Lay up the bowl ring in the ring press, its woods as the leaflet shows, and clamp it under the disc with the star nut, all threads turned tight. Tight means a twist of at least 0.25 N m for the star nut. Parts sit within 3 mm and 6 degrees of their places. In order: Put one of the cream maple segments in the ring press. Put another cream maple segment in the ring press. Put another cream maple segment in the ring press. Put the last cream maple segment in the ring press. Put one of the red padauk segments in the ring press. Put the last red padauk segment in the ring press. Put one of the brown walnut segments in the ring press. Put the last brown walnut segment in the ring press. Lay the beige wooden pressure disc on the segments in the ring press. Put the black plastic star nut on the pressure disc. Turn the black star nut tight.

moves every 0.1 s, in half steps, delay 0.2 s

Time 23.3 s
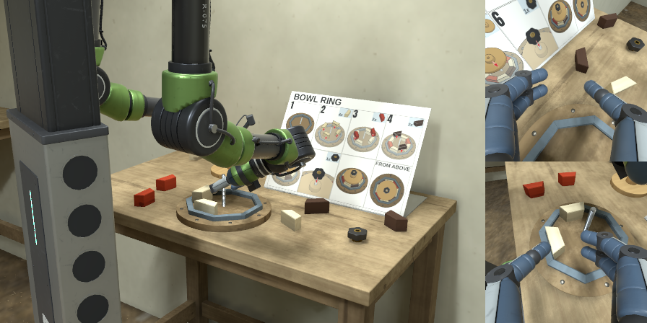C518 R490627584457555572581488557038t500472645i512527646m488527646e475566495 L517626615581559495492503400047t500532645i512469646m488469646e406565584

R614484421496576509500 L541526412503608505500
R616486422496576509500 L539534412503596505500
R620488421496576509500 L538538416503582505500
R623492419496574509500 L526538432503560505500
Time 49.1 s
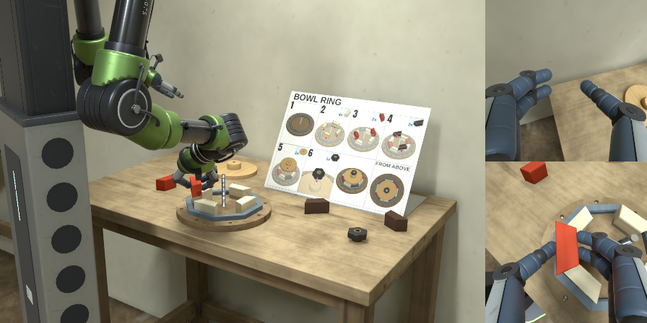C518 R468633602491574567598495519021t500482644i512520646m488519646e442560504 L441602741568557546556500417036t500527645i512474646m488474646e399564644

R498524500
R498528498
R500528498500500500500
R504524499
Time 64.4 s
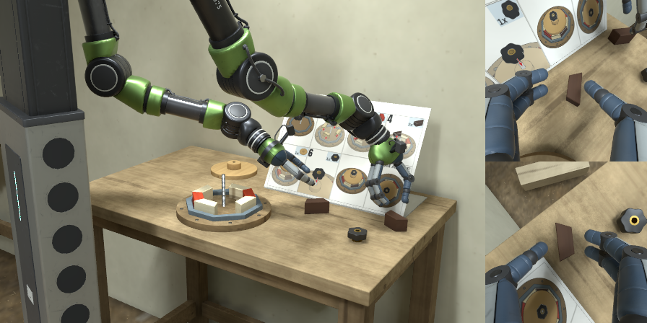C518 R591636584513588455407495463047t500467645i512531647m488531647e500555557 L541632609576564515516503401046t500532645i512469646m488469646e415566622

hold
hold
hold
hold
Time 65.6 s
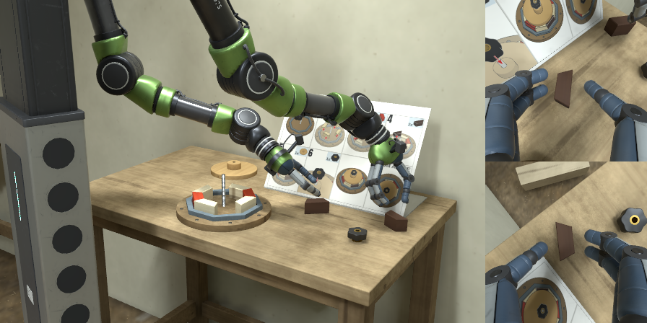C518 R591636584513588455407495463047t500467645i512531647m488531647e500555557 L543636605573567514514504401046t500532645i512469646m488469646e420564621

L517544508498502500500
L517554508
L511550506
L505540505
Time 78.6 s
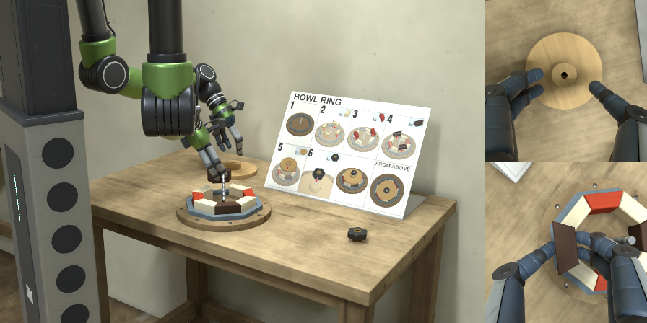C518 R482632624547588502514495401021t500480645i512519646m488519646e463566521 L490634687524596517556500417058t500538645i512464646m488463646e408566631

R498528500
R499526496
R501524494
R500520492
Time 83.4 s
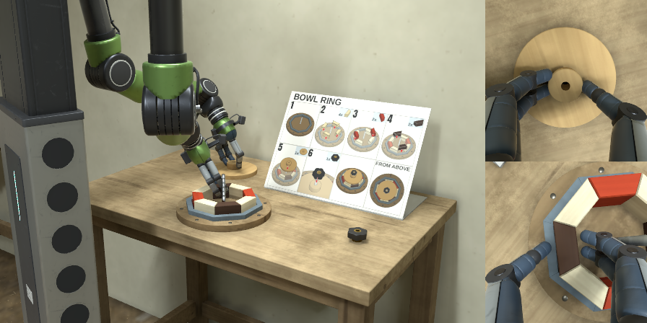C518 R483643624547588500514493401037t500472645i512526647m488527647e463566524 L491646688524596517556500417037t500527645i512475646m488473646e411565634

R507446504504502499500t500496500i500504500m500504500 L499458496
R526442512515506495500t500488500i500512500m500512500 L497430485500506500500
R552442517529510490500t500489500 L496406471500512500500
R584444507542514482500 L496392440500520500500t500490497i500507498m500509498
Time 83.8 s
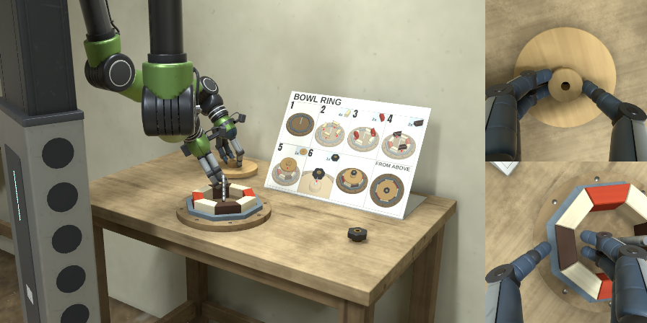C518 R483637624547588501514494401039t500471645i512527647m488527647e463566522 L492643688524596517556500417037t500527645i512475646m488473646e411565634

R612446492550516478500 L493390407500528500500t500488497i500508498m500510498
R627454469552512474500 L491402378500538500500t500487496i500509497m500511497
R630462453552508474500i500501500 L489418357500544500500
R623476440545502481500 L487436344500548500500
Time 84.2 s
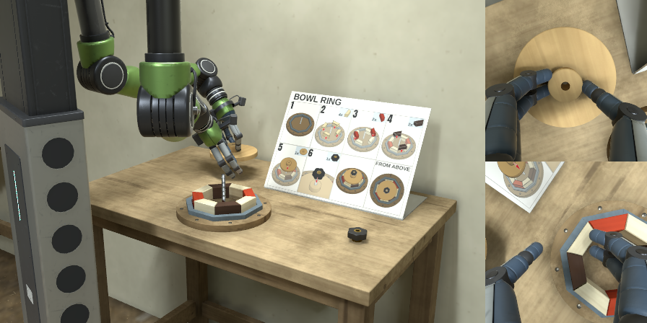C518 R492628626553584512508509401059t500461646i512537647m488538647e462565516 L491630683525596515550500414036t500527645i512474646m488473646e406566628

R613484436539500490500 L486452338498552500500t500488497i500510498
R606492434536500495500 L485466336498552502500
R604492432533500497500 L485478336498552502500
R600492431527498495500 L485488336498548500500
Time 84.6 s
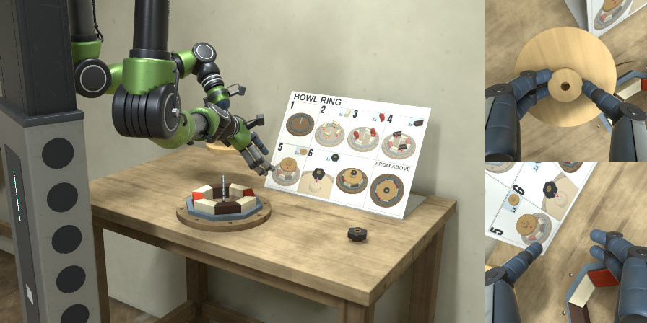C518 R516622619563570533506538408061t500460645i512538647m488538647e454563507 L490616656529596508525501403036t500527645i512474646m488473646e397567621

R597496428517494495500 L487496336498544500500
R591502427504488499500 L487506344498538500500
R589506424493482503500 L488514359498530500500
R590512419479476512500 L490520388498522500500
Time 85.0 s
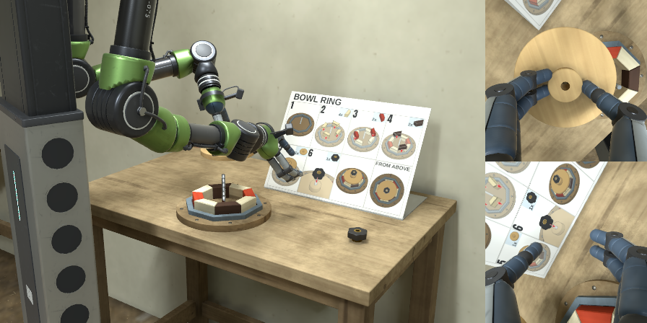C518 R533621608564563545508552415061t500460645i512538647m488538647e443562511 L488613629529596500497501400036t500527645i512475646m488473646e390566620

R592516413467472520500 L492522419498514500500
R593522405453470529500 L496516452
R588528400443472539500
R583536395435476548500
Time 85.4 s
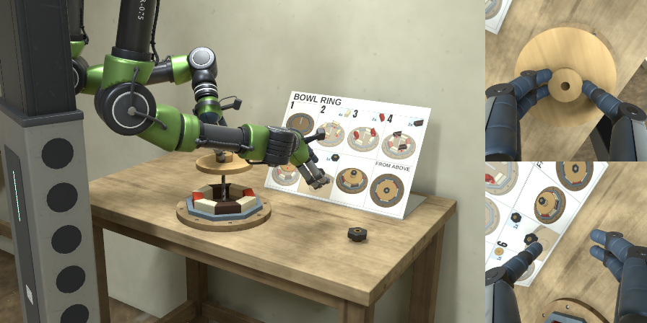C518 R546622598557566548516549414061t500460645i512538647m488538647e444564524 L486615611529596496484501401036t500527645i512475646m488473646e387566622

R573540395434482554500 L499500496
R559542400438490555500 L498500498
R543544409446496552500
R525538430460498545500
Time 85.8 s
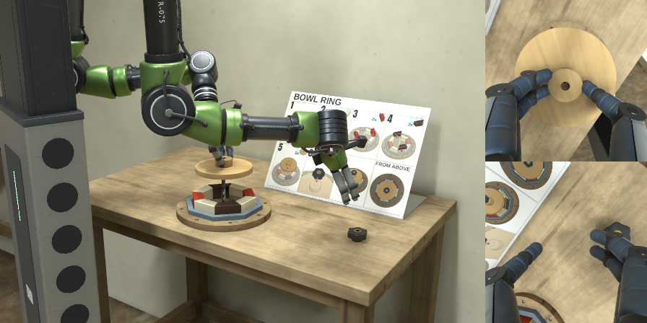C518 R561629579530591528522522405061t500460645i512538647m488538647e464567532 L486617606529596495482500402036t500527645i512475646m488473646e387566622

R510530449473500533500
R502516472484500519500
hold
hold
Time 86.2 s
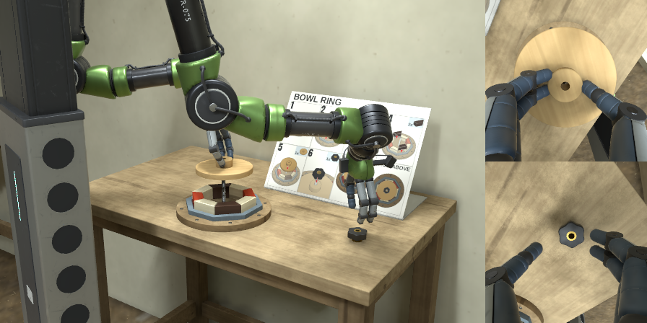C518 R566637565504600504521503402061t500460645i512538647m488538647e484564535 L486617606529596495482500402036t500527645i512475646m488473646e387566622

hold
R498498502500500500500
hold
hold
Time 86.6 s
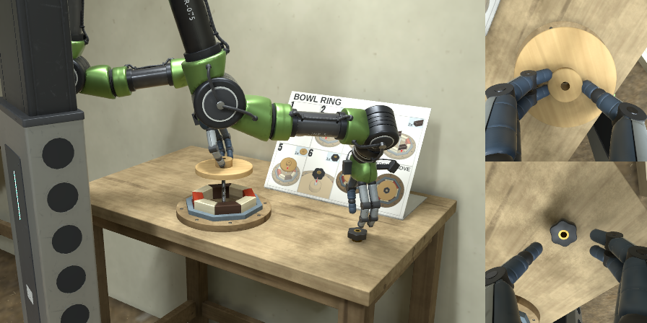C518 R566637563500600500521500402061t500460645i512538647m488538647e486564535 L486617606529596495482500402036t500527645i512475646m488473646e387566622

hold
R498498502 L498498502
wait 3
L496500499
L496504501
L494508501502500500500
L494510501
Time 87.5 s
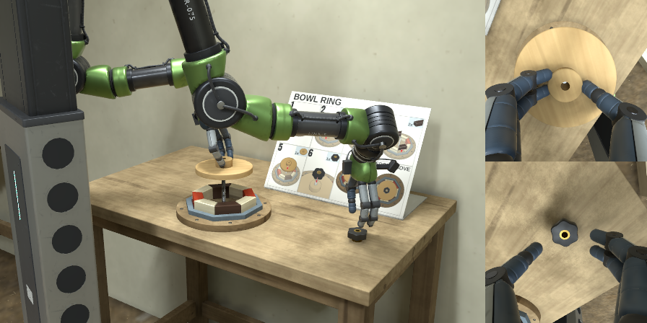C518 R566638563500600500521500402061t500460645i512538647m488538647e486564535 L486617606529596495482500402036t500527645i512475646m488473646e387566622

L494512501
L496512499502500500500
L496512499
L498512500
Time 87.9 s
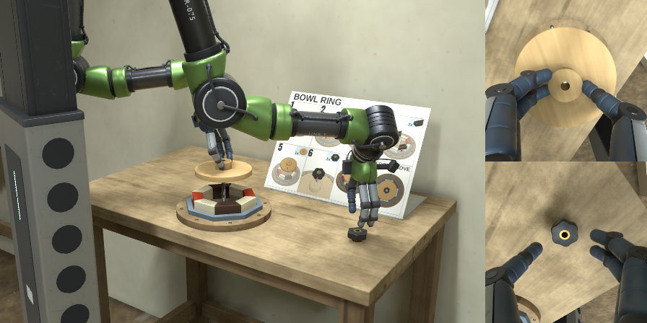C518 R566638563500600500521500402061t500460645i512538647m488538647e486564535 L486619606528596496482501402036t500527645i512475646m488473646e386566622

L498512500
L498512500
L496512499
L496512499
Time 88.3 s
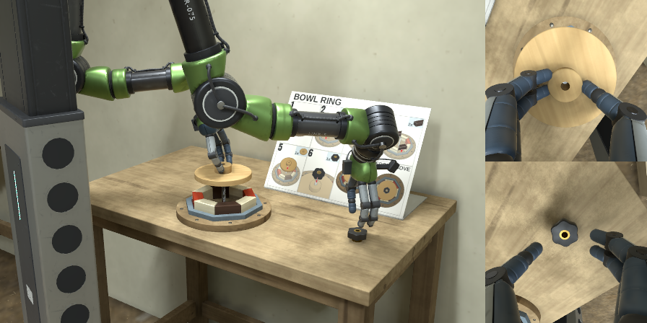C518 R566638563500600500521500402061t500460645i512538647m488538647e486564535 L485621606528596496482502402036t500527645i512475646m488473646e387566623

L496512499
L498512500
L498512500
L498512500
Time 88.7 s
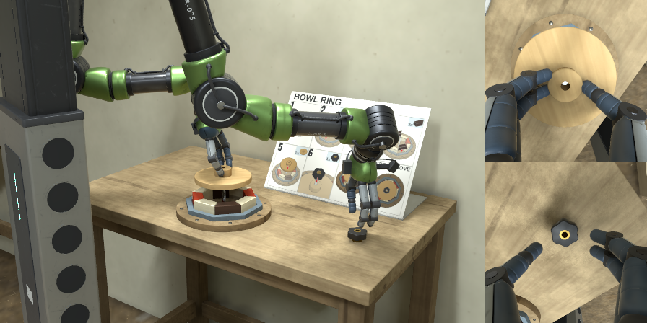C518 R566638563500600500521500402061t500460645i512538647m488538647e486564535 L485624606528596496482502402036t500527645i512475646m488473646e386566623

L498512502
L498512502
L496512499
L496512499
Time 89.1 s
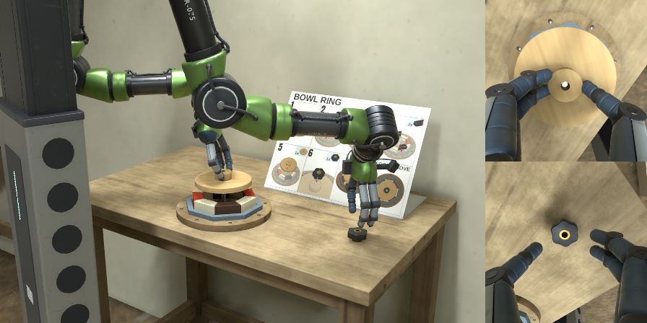C518 R566638563500600500521500402061t500460645i512538647m488538647e486564535 L485626606528596496482502402036t500527645i512475646m488473646e387566623

L496512499
L498512500
L498512500
L498512500
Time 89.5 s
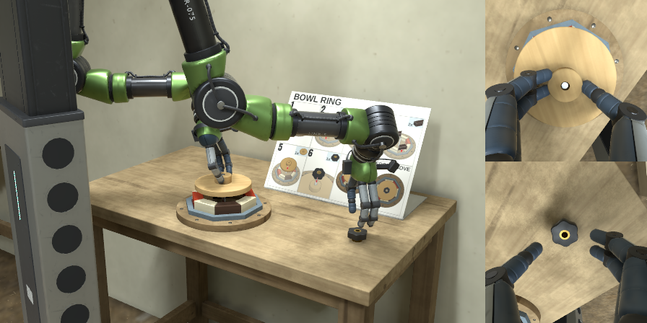C518 R566638563500600500521500402061t500460645i512538647m488538647e486564535 L485628606528596496482502402036t500527645i512475647m488473646e387566623

L496512499
L498512500
L498512500
L498512500
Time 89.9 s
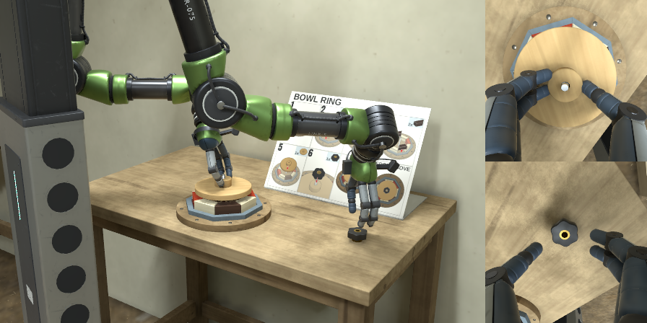C518 R566638563500600500521500402061t500460645i512538647m488538647e486564535 L485631606528596496482502402036t500527645i512475647m488473646e387566623

L496512499
L496510499
hold
L496506501
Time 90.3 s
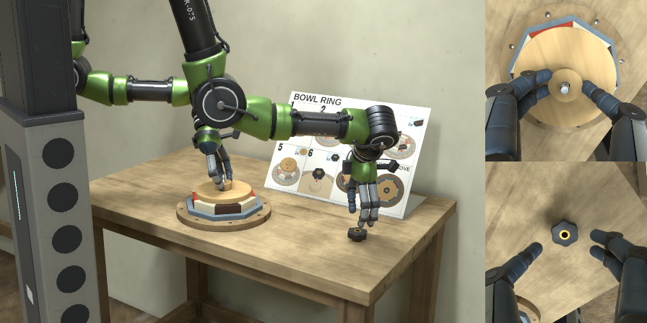C518 R566638563500600500521500402061t500460645i512538647m488538647e486564535 L485633606528596496482502402036t500527645i512475647m488473646e387566623

hold
hold
L498498500500500500500
hold
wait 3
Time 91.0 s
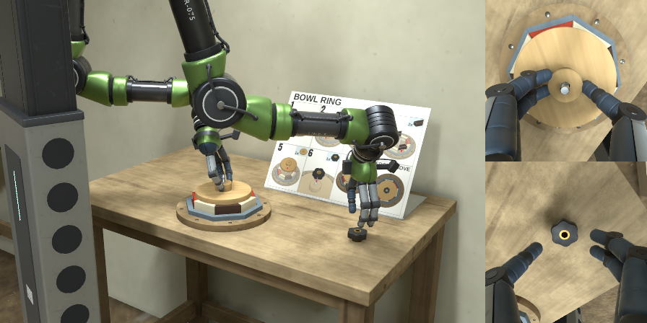C518 R566638563500600500521500402061t500460645i512538647m488538647e486564535 L485633606528596496482502402036t500527645i512475646m488474646e387566623

L498498500
hold
Lt500489498i500511497
hold
R498504502 Lt500493498i500506498m500507498
R498518502 L498500500t500499500i500501500m500501500
R497532504 Lt500501500i500499500m500499500
R497546504 Lt500502500i500497500m500498500
R498550502 Lt500503500i500496500m500497500
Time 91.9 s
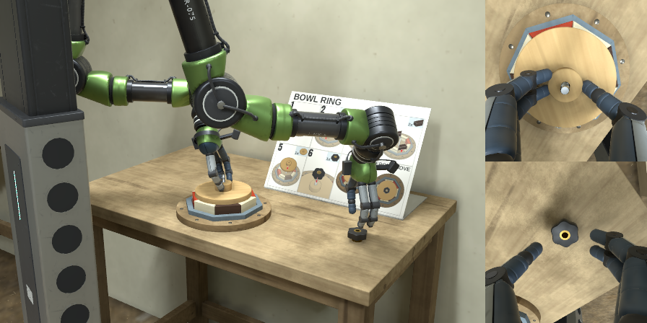C518 R566638564500600500521500402061t500460645i512538647m488538647e486564535 L485633606528596496482502402037t500528645i512474646m488473646e387566623

R498546502 Lt500506500i500493500m500494500
R500532500
R498518500
hold
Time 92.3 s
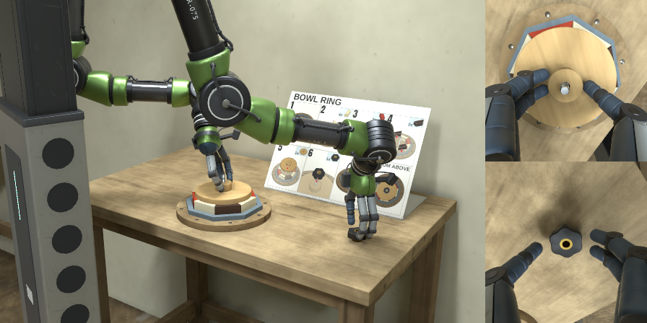C518 R566646564500600500521500402061t500460645i512538647m488538647e489563535 L485633606528596496482502402045t500531645i512470647m488469646e387566623

Lt500501500
Rt500507500i500493500m500493500
Rt500512500i500488500m500488500
Rt500512500i500488500m500488500
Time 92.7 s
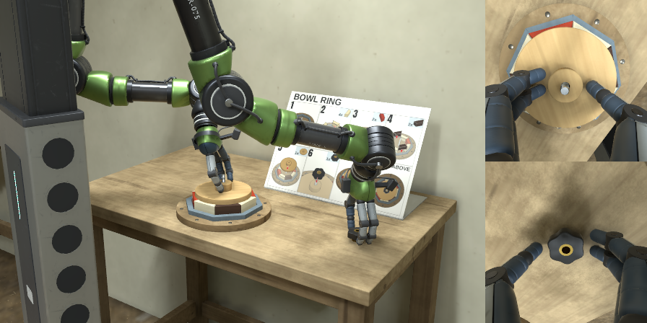C518 R566649564500600500521500402061t500460645i512538647m488538647e490563536 L485633606528596496482502402052t500535645i512466647m488466646e387566623

Rt500512500i500488500m500488500
Rt500506500i500491500m500495500
Rt500504499i500497499m500497499
R498500502500498500500t500510496i500494497m500493497
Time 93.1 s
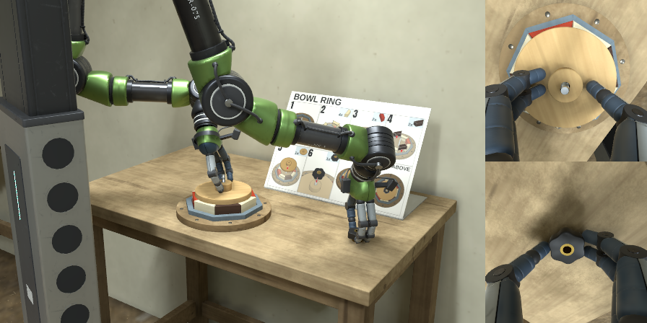C518 R566649564500600500521500402039t500471646i512527648m488528648e490563536 L485633606528596496482502402052t500535645i512466647m488466646e387566623

Rt500514495i500490496m500490496
hold
Rt500513496i500489497m500488497
hold
Rt500509498i500491498m500491498
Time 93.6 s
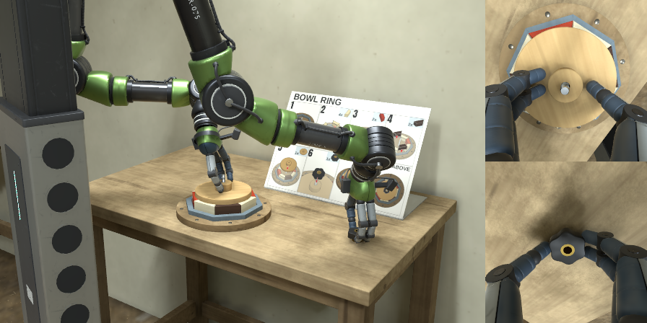C518 R566649564500600500522500402038t500473645i512527647m488528646e490563536 L485633606528596496482502402052t500535645i512466647m488466646e387566623

Ri500492498
hold
R498496500 L498498500
R498484500 L498486500
R498468500 L496470501
R491442502500496500500 L495450503501500496500
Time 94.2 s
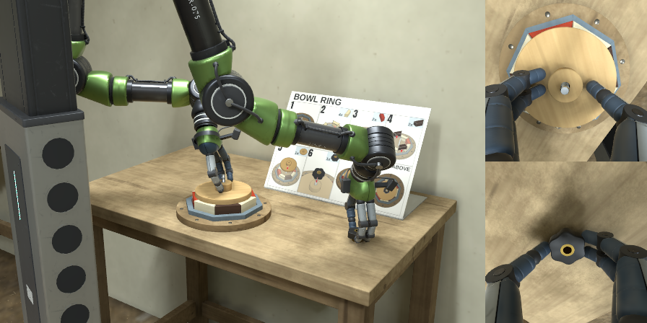C518 R566649564500600500522500402038t500472645i512527647m488528646e490563536 L485633606528596496482502402052t500535645i512466647m488466646e387566623

R480420508500492500500 L496432509500500492500
R457404522500484500500 L497416536500498482500
R429396536500476500500t500511497i500491498 L496410571500496471500
R404402552500466500500t500512497i500490498m500489498 L491418604499492465500
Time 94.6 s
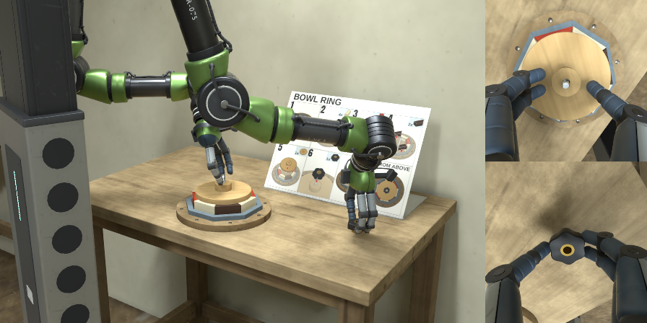C518 R565641565500600500523500403038t500472645i512527647m488528646e487563535 L485626607530595496482502402052t500535645i512466647m488466646e385565622

R383414562500460500500t500513496i500489497 L489432624500492461500
R370432567500454500500 L483452633500492459500
R363446572500450502500m500488497 L478470634502496460500
R360458573500446502500t500513497 L471488631503496458500
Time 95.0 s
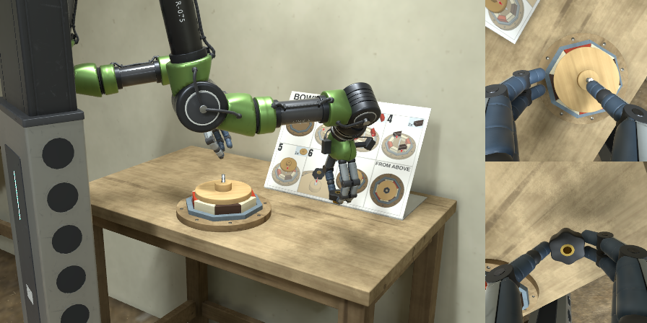C518 R552625572501600500539500408038t500472645i512527647m488528647e475566535 L485613621546589497485504401052t500535645i512466647m488466646e378564617

R358468575502446502500 L462502625503494458500
R356478574502446502500 L451518621500490459500
R356486574502448502500 L443530617499484463500
R358494575502452502500 L437544608496480469500
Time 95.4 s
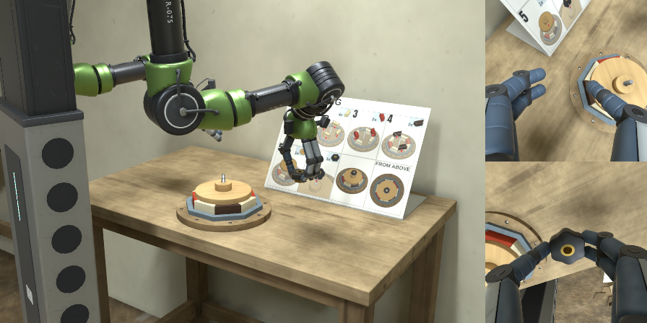C518 R530618584501600500564499423038t500472645i512527646m488528647e463567532 L481609643566575498489507401052t500535645i512466647m488466646e380563606

R358500573502456502500 L437556597493476474500
R365508570502464502500 L448558575490478482500
R376514564502470502500 L463554552488482489500
R400520551502480502500 L480538529
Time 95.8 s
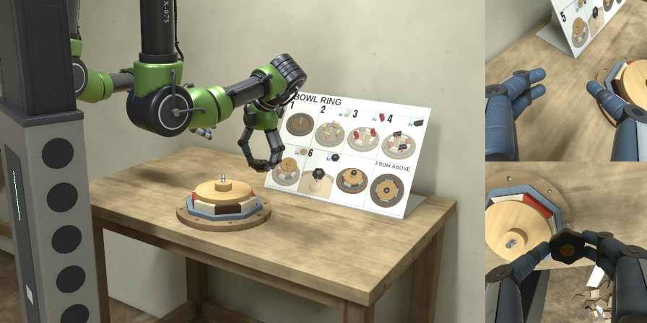C518 R507616596501600500582499443038t500472645i512527646m488528647e458566527 L472614661579561503500506400052t500535645i512466647m488466646e389563601

R423522537502486502500 L489522512
R452516523
R475510511
Rt500512497i500490498m500489498
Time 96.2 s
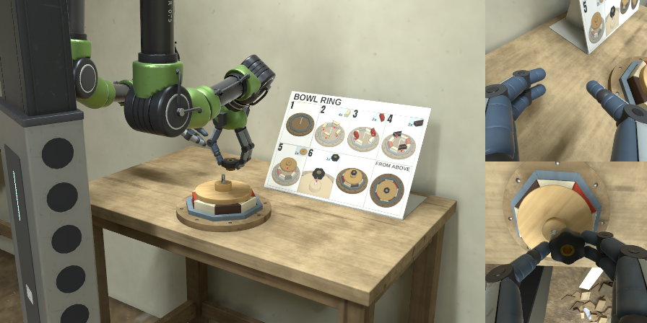C518 R489618605500600500589500455038t500472645i512527646m488528647e458566525 L468622668582557506507500400052t500535645i512466647m488466646e394564604

Rt500509498i500492498m500492498
hold
hold
hold
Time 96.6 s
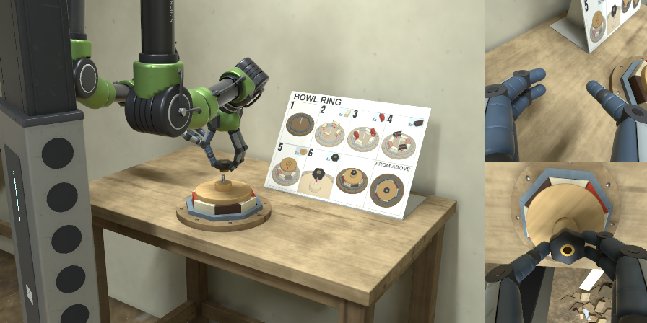C518 R486620607500600500590500457038t500472645i512527647m488528647e458566524 L467622668582557506508500400052t500535645i512466647m488466646e394564604

hold
R498498498
R499498496
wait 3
R498500500
R498504502
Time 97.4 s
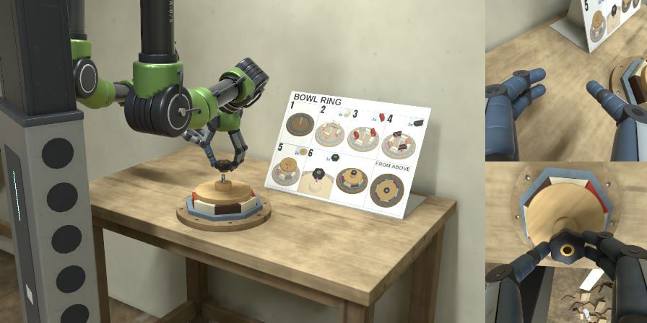C518 R486620606500600500590501457038t500472645i512527647m488528647e458566524 L467622668582557506508500400052t500535645i512466647m488466646e394564604

R497508504
R497510504
R497510504
R498512502
R498512500
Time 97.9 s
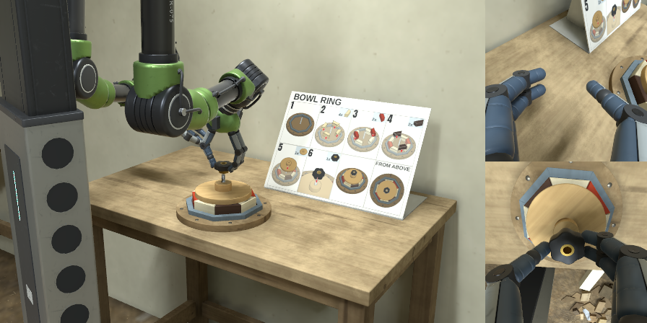C518 R486621607500600500590501457038t500472645i512527647m488528647e459566525 L467622668582557506508500400052t500535645i512466647m488466646e394564604

R498512498
R498512498
R498512498
R498512498
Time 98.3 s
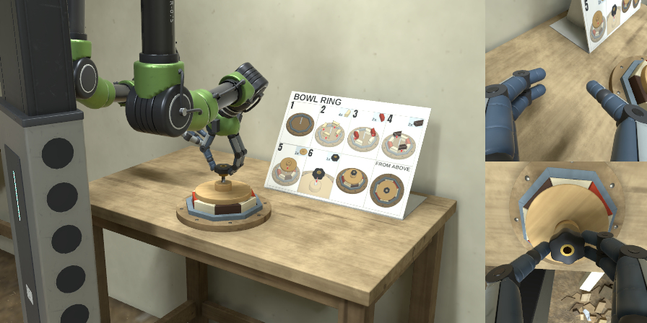C518 R486623607500600500590501457038t500472645i512527647m488528647e459566525 L467622668582557506508500400052t500535645i512466647m488466646e394564604

R498512498
R498512500
R500512500
R500508500
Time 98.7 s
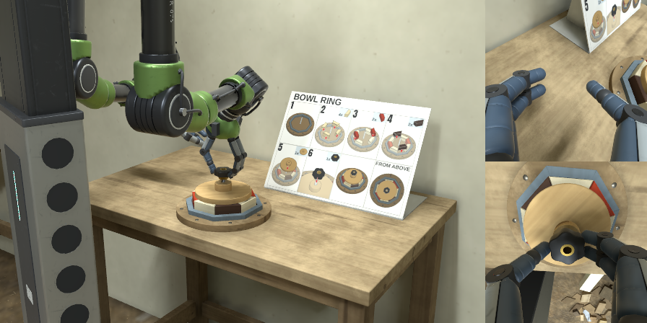C518 R486625607500600500590501457038t500472645i512527647m488528647e459566525 L467622668582557506508500400052t500535645i512466647m488466646e394564604

Rt500511497i500491498m500491498
Rt500512497i500490498m500490498
Rt500513497m500489498
Ri500489498
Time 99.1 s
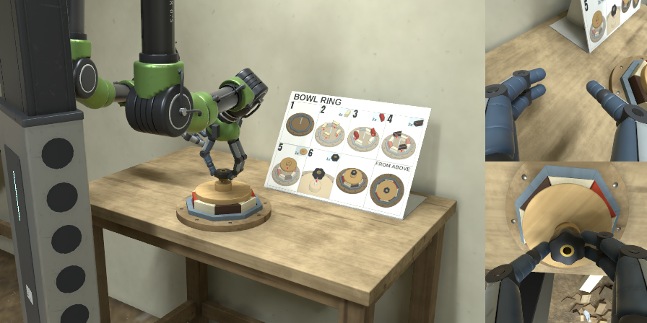C518 R486626607500600500590500457038t500472645i512527646m488528646e459566525 L467622668582557506508500400052t500535645i512466647m488466646e394564604

hold
R498506498500504500500
R500506498500534500500
R500506498500568500500
R502506498500596500500
R502506498500606500500
R502506498500610500500
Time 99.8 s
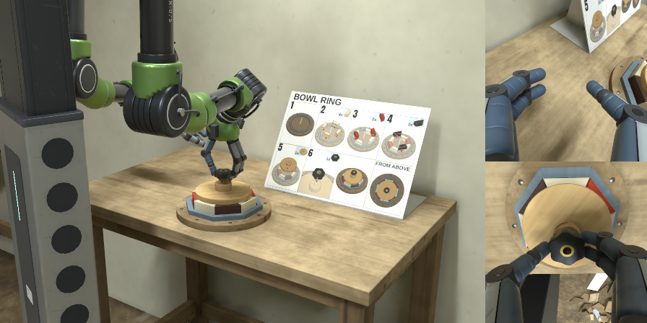C518 R486626607500600500583500444038t500472645i512526646m488527646e457566523 L467622668582557506508500400052t500535645i512466647m488466646e394564604

R502506498500606500500t500510497i500493498m500492498
R502506498502576500500t500503499i500497499m500497499
R502506498502542500500t500499500i500501500m500501500
Rt500498500i500502500m500502500
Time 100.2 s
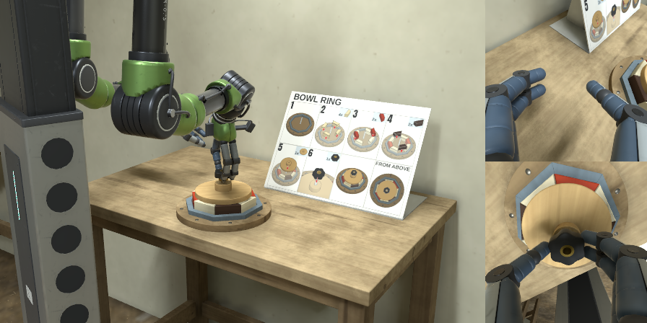C518 R486626607500600499536499407038t500472645i512526646m488527646e454565515 L467622668582557506508500400052t500535645i512466647m488466646e394564604

Rt500497500i500504500m500503500
Rt500496500i500505500m500504500
Rt500496500i500505500m500504500 L498498500
hold
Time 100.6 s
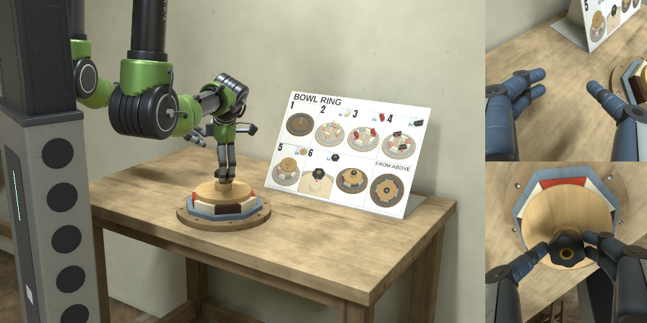C518 R487627607499600500519500402043t500469645i512528646m488530646e453564512 L467622668582557506508500400052t500535645i512466647m488466646e394564604

R498498498504500499500
R498500489516500501500
R502502480527500506500
R522502472529496506500
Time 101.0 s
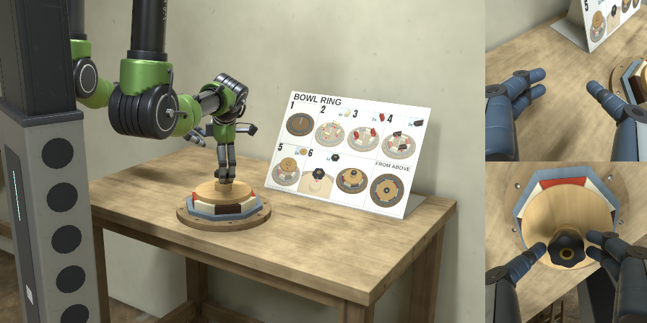C518 R487627607500600500518500402050t500466645i512533646m488533646e453564512 L467622668582557506508500400052t500535645i512466647m488466646e394564604

R546500467524490505500
R554500456514486501500t500502500
R545500442506484501500
R514500431502482500500t500509500
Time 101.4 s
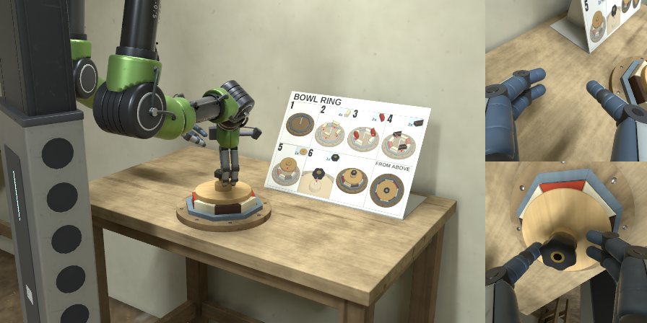C518 R489627604497599514520515403056t500460645i512533646m488533646e447562509 L467622668582557506508500400052t500535645i512466647m488466646e394564604

R482500427500482500500t500511499
R446500444500480502500t500510499
R426502473498480502500t500504500
R431500516498480500500
